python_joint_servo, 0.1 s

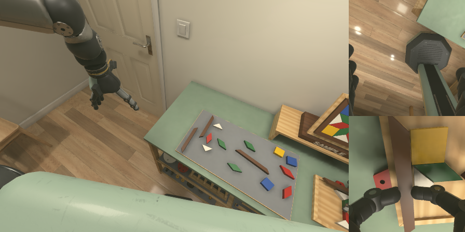R joints 67 80 -104 57 -58 18 -86, 341 -722 39, -1 5 -100, -93 37 3, 11, tips 0 -16 129, 23 82 142, 0 12 131, -23 92 138. L joints -31 134 33 128 -61 25 -112, 427 287 321, 0 0 -100, 0 -100 0, 126, tips 0 76 145, 23 -74 147, 0 -74 147, -23 -74 147. Torso joints 866. Base. Camera 125 11 732, 57 10 -82, 17 -98 0
right.servo_j([1.171, 1.400, -1.810, 0.996, -1.013, 0.308, -1.507])
right.gripper.move(0.011)
right.move_thumb(0.000, -0.016, 0.129)
right.move_index(0.023, 0.082, 0.142)
right.move_middle(0.000, 0.012, 0.131)
right.move_ring(-0.023, 0.092, 0.138)
left.servo_j([-0.544, 2.340, 0.583, 2.226, -1.070, 0.428, -1.949])
left.gripper.move(0.126)
left.move_thumb(0.000, 0.076, 0.145)
left.move_index(0.023, -0.074, 0.147)
left.move_middle(0.000, -0.074, 0.147)
left.move_ring(-0.023, -0.074, 0.147)
torso.move(0.866)
base.move(0.000, 0.000, 0.000)

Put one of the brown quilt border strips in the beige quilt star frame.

right.servo_j([1.148, 1.388, -1.814, 0.978, -0.989, 0.330, -1.503])
right.gripper.move(0.000)
right.move_thumb(0.000, -0.013, 0.127)
right.move_middle(0.000, 0.007, 0.128)
right.move_ring(-0.023, 0.091, 0.139)
left.servo_j([-0.544, 2.340, 0.583, 2.225, -1.070, 0.428, -1.950])
